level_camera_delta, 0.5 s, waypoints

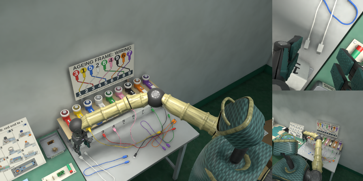R -314 1339 884, 1 100 1, -64 1 -77, 64. Camera 1464, 1 68 73, 100 -2 0

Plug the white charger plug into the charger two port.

R489572490500500501500
